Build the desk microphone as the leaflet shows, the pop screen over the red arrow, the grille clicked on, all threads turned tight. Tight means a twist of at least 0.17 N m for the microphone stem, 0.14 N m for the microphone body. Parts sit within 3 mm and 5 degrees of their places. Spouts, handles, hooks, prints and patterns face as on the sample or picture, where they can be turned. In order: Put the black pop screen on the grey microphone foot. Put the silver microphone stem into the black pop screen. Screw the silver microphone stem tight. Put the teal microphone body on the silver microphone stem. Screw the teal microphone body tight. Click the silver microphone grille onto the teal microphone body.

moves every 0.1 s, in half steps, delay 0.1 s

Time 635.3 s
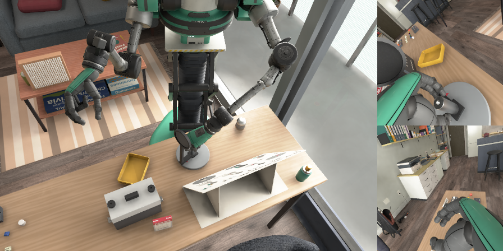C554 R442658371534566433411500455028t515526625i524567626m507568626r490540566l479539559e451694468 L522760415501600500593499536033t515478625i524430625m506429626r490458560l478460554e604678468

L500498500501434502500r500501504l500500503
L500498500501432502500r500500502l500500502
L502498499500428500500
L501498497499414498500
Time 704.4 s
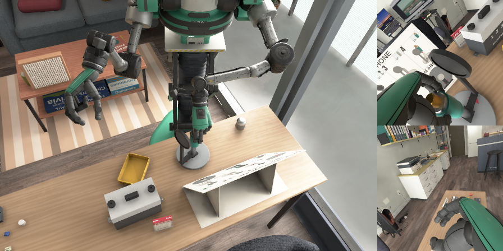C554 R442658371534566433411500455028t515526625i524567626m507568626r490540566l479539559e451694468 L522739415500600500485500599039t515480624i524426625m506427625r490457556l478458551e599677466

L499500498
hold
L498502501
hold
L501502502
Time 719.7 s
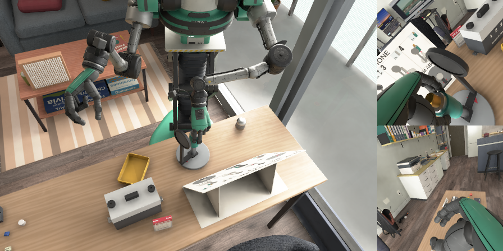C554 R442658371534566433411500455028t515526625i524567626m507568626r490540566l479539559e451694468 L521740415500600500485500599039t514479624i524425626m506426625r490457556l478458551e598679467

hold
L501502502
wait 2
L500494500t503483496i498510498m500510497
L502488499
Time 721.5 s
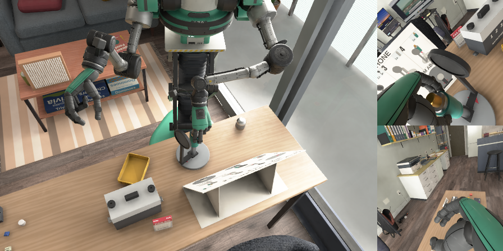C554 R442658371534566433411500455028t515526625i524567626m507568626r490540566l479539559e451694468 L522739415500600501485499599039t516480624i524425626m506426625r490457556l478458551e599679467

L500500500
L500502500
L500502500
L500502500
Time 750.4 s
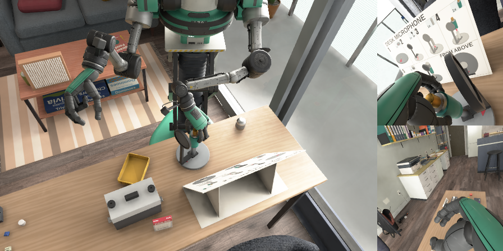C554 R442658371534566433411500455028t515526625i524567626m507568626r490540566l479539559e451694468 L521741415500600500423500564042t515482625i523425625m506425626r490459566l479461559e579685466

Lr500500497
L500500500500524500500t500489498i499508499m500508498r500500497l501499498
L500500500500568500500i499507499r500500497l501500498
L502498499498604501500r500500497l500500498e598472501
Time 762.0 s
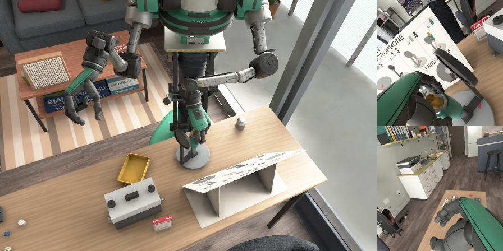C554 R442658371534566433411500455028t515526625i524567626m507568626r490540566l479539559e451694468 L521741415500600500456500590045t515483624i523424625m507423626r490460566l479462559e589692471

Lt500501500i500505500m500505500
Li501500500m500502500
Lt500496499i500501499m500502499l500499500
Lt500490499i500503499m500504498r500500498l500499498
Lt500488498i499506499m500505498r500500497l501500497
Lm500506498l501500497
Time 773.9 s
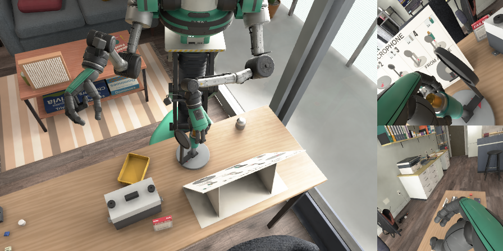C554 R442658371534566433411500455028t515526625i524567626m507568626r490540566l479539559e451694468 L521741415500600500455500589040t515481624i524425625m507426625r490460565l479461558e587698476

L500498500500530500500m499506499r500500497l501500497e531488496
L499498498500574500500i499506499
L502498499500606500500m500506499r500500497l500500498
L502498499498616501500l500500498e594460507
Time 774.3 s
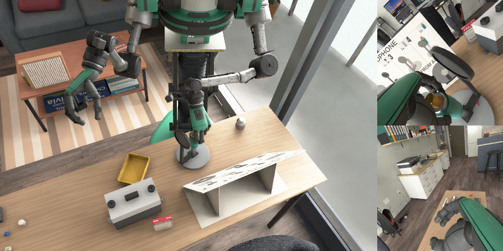C554 R442658371534566433411500455028t515526625i524567626m507568626r490540566l479539559e451694468 L521742415500600500477500597039t515481624i524426625m506427625r490460561l480461555e593696476

L500498500498618501500r500499497l500499498
L501500502500616500500
L499500503501610502500e538442482
L501500502501600502500t499490499r499499499l500499499
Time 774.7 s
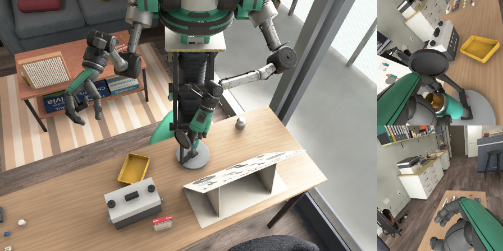C554 R442658371534566433411500455028t515526625i524567626m507568626r490540566l479539559e451694468 L521742415501600500555499584039t516480624i524426625m506426625r491459558l479460552e609687477

L500500500501594502500
L500500500503592501500
L500500500503594501500r500499499l500499499
L500500500501600502500
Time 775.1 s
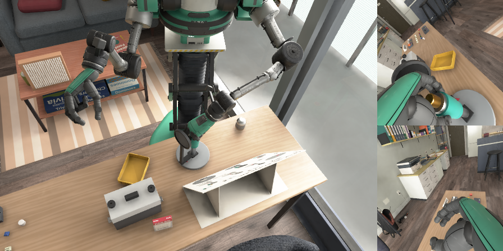C554 R442658371534566433411500455028t515526625i524567626m507568626r490540566l479539559e451694468 L521741415501600500595499531039t515480624i524426625m506426625r490458557l479459551e609680472

L499500498501608502500
L497500499501616502500
L497502499501618502500
L498500501501598502500
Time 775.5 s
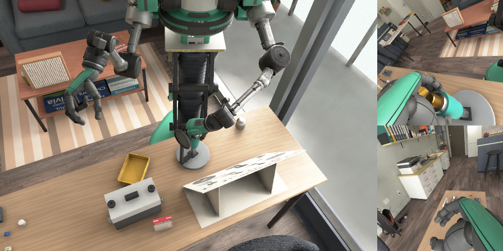C554 R442658371534566433411500455028t515526625i524567626m507568626r490540566l479539559e451694468 L521741415501600500591499459039t515480624i524426625m506426625r490458556l478458551e592679465

L498500501500556500500
hold
hold
hold
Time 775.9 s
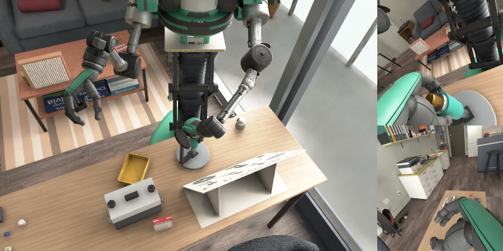C554 R442658371534566433411500455028t515526625i524567626m507568626r490540566l479539559e451694468 L521741415500600501564500423039t515481624i524426625m506427625r490458556l478458551e576676461

L501500502500496500500t500494499i500503500m500503499
L503500501500486500500t500499500i500501500m500501500
L503500501499450498500t500501500i500499500m500499500e574512511
L503500501499410498500t501501500i500498500m500498500
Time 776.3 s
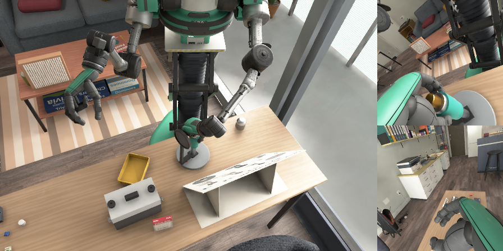C554 R442658371534566433411500455028t515526625i524567626m507568626r490540566l479539559e451694468 L521741415500600500567500426040t515482624i524426625m506426625r490458556l478458551e578677462

L505500502500388500500t501502500i500497500m500498500
L503498503499384503500t501502500i500497500m500497500e619510543
L502498504498390501500t500505500i500495500m500494500r500501502l500501501
L499498503500398500500t500504500m500495500r500502506l501502506
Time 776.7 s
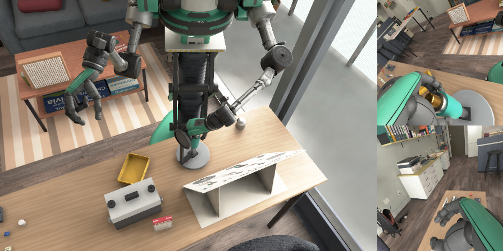C554 R442658371534566433411500455028t515526625i524567626m507568626r490540566l479539559e451694468 L522742415501600500599499486046t515484625i524423625m506423626r490458556l478458551e600680468

L497500503500404500500t500502500m500497500l500501504e547504526
L498498501498408501500l500501503
L498500501498408501500r500500502l500500502
L500498500498402501500m500501500r500500502
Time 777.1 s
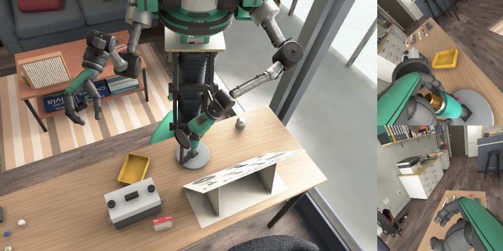C554 R442658371534566433411500455028t515526625i524567626m507568626r490540566l479539559e451694468 L521742416501600500586499551053t515487625i524419625m506419626r490460562l478460555e611680473

L498498501499394503500r500500502
L497496499498386501500r500500502l500500502
L497498499500382500500r500500502
L497500499500382500500r500500502e407540488
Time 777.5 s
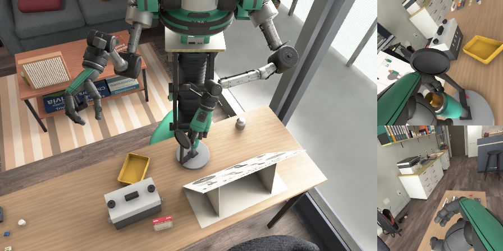C554 R442658371534566433411500455028t515526625i524567626m507568626r490540566l479539559e451694468 L521742416500600500531500595053t515487625i524419625m506419626r490460564l478460557e606688476

L499502498501384497500l501500501
L500500500501418497500
L499500503501462497500
Ll500501501
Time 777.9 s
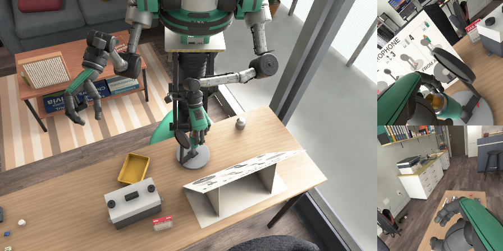C554 R442658371534566433411500455028t515526625i524567626m507568626r490540566l479539559e451694468 L520741415499600499459500591053t515487625i524419625m506419626r490460566l479460559e589695474

hold
Lt500498500i499502500m500502500
Lt500495500i499505500m500505500
Lm500505500
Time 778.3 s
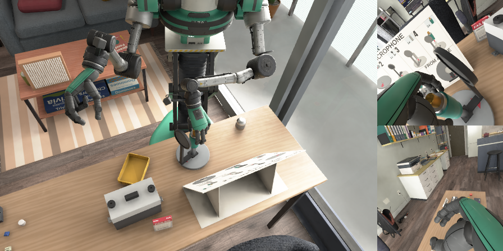C554 R442658371534566433411500455028t515526625i524567626m507568626r490540566l479539559e451694468 L521741416500600500455500589052t515487625i524419625m506420626r490460566l479461560e588696474

Lt500495500i500505500m500506500
Lt500496500i500505500m500502500
Lt500496500m500500499
Lt500499500i500501500m500502499
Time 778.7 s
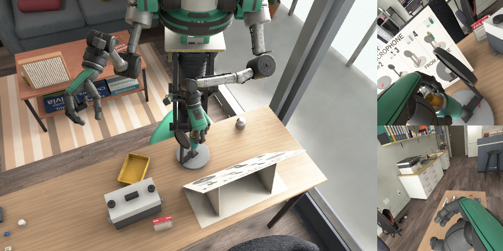C554 R442658371534566433411500455028t515526625i524567626m507568626r490540566l479539559e451694468 L521741415500600500455500589042t515482625i524425625m506425626r490460566l479461560e588696474

Lt500495499i500502500m500505499r500500499l500500499
Lt500490498i500504499m500507499r500500497l501500497
Lt500489498i499506499
L500500500500504500500t500489498i499507499m500508498r500500497l501499497
L500500500500538500500r500500497l501500497
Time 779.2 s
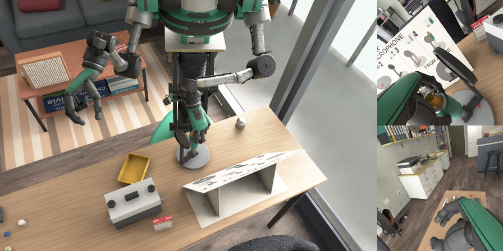C554 R442658371534566433411500455028t515526625i524567626m507568626r490540566l479539559e451694468 L521742415500600500455500589040t515480624i524425625m506425625r490460564l479461557e588696474

L501498502500582500500r500500497l501500498e577476503
L503498501500610500500t501489498r500500497l500500498
L503500503500618500500
L502500504500618500500r500499497l500500498e575450504
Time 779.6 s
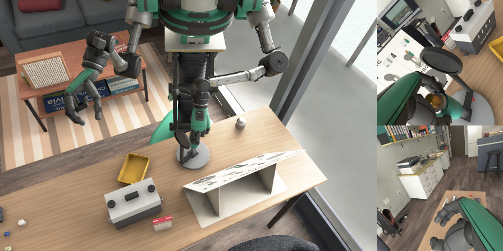C554 R442658371534566433411500455028t515526625i524567626m507568626r490540566l479539559e451694468 L521742415501600500511500599039t516480624i523426625m506426625r490460560l479461554e600692475

L502500504503618501500
L502500504503610501500l500499498e534438482
L502500504501598502500r499499498
L503500501501590502500
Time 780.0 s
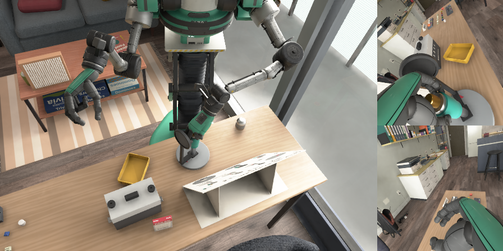C554 R442658371534566433411500455028t515526625i524567626m507568626r490540566l479539559e451694468 L521742415501600500578499562039t515480624i523426625m506425625r490459558l479460552e611681474

L503500501503588501500
L503500501503590501500r500498499l500499499
L502500499501598502500
L502500499501608502500
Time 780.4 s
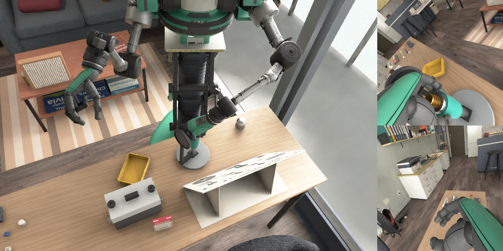C554 R442658371534566433411500455028t515526625i524567626m507568626r490540566l479539559e451694468 L522742415501600500600499505039t515480624i523426625m506425625r490458556l478459551e607678470

L500502500501616502500
L500502500500618500500
L500500500500594500500
L500500500502550499500
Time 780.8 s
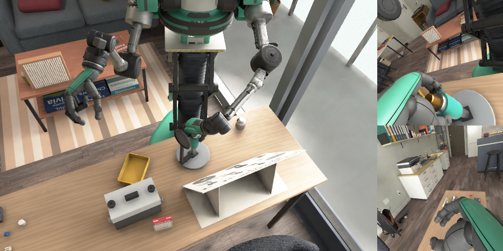C554 R442658371534566433411500455028t515526625i524567626m507568626r490540566l479539559e451694468 L521742415500600500574500432039t515480624i523426625m506426625r490457556l478459551e586677463

hold
hold
L501500502
hold
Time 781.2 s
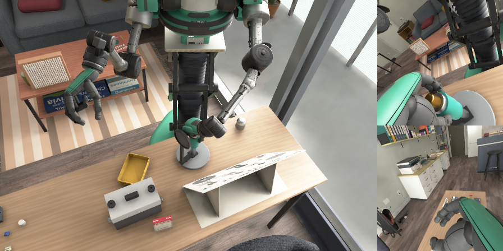C554 R442658371534566433411500455028t515526625i524567626m507568626r490540566l479539559e451694468 L521741415500600501564500424039t515480624i523426625m506426625r490457556l478459551e577676461

hold
R508524514500492500500t500506500i500494500m500494500 L500500500500496500500t500494499i500503499m500503499
R519550527500482500500 L500500500500486500500t500499500i500499500m500500501
R529574540500474500500t500505500i500493500m500494500 L501500502497450499500t500501500m500499500e570508508
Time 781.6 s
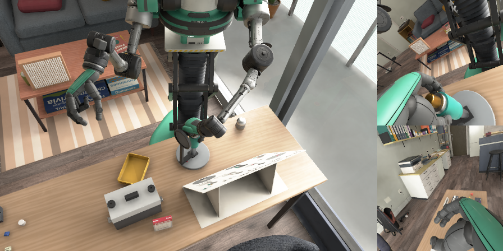C554 R443661373536566434413500452022t515528625i524564626m507565626r490540566l479539559e451695469 L521742415500600500566500425040t515481624i524426625m506426625r490457556l478459551e577676461

R531582546500470500500t500505500m500496500 L501500502497410499500t500502500i500498500m500498500
R535588548500468500500t500505499i500496499m499497499e496562579 L503500503500388500500t500502500i500498500m500498499
R537586550500468500500t500502500i500499500e473552587 L503498503501384502500t500502500i500497500m500497500
R534578547499470498500m500499500e471542583 L501498502501392502500t500504500i500495500m500495500r500502504l500500502
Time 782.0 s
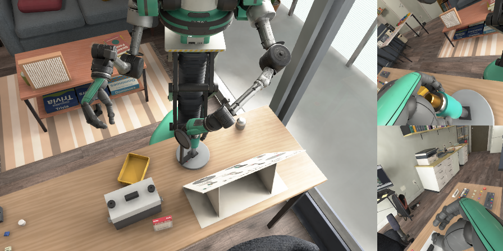C554 R450678382549566443424500434010t515535624i524558625m506560625r490540566l479539559e450708482 L522742415502600500597498476045t515483624i524423625m506423625r490457556l478459551e595678465

R527572541499472498500i500501500 L499498503498402501500r500501504l500501503
R526568537499474498500 L497500503498410501500i500498500r500502507l501502506
R530566536500476500500 L496498502498412501500l500501504
R531566535502476499500 L498498501501412502500r500500503l500500502
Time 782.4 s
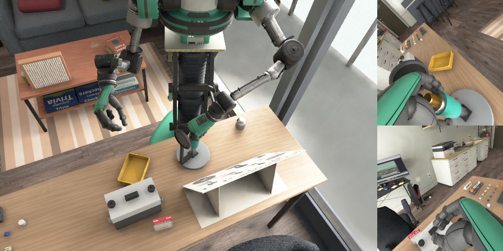C554 R456693391560565453438500421011t515534625i524559625m506559626r490540566l479539559e447715498 L522742416501600500590499543053t515487624i524419625m506419625r490459562l478460555e610677471

R532570537502474499500 L500498500500406500500r500500502l500500502
R535574538500472500500 L499498498498398501500r500500502
R538580541500472500500 L497498499498390501500
R541584542500470500500 L499498498500386500500r500500502l501500501
